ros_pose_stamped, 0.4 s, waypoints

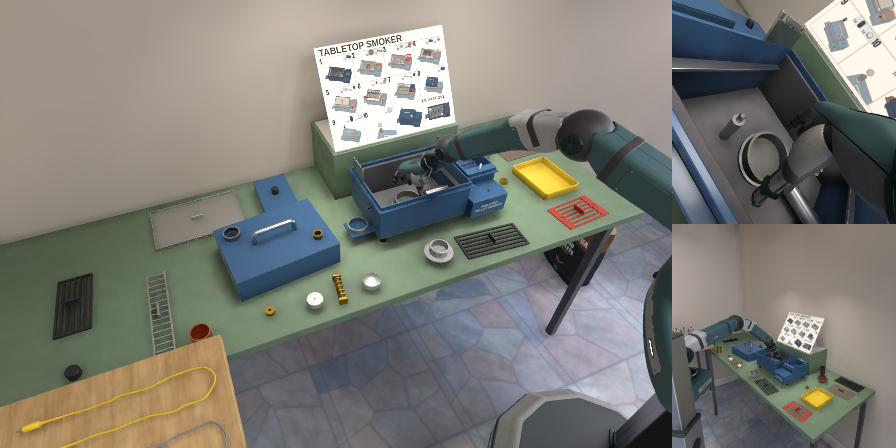R 728 -332 85, -2 -3 -100, 91 -42 0, 72, tips 15 -13 123, 15 105 123, 6 44 74. Base. Camera 464 703 960, 32 -65 -69, -91 -42 -3
pose: {position: {x: 0.7278, y: -0.3324, z: 0.0848}, orientation: {x: 0.841, y: 0.541, z: -0.017, w: 0.009}}
gripper: {position: 0.0722}
thumb: {thumb_x: 0.0150, thumb_y: -0.0126, thumb_z: 0.1229}
index: {index_x: 0.0155, index_y: 0.1055, index_z: 0.1234}
middle: {middle_x: 0.0061, middle_y: 0.0438, middle_z: 0.0744}
base: {forward: 0.0000, left: 0.0000, turn_left: 0.000}

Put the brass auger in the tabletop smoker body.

pose: {position: {x: 0.7300, y: -0.3196, z: 0.1185}, orientation: {x: 0.831, y: 0.556, z: -0.021, w: 0.015}}
gripper: {position: 0.0523}
thumb: {thumb_x: 0.0150, thumb_y: -0.0007, thumb_z: 0.1240}
index: {index_x: 0.0155, index_y: 0.0865, index_z: 0.1254}
middle: {middle_x: 0.0061, middle_y: 0.0437, middle_z: 0.0743}
base: {forward: -0.0002, left: 0.0000, turn_left: 0.000}
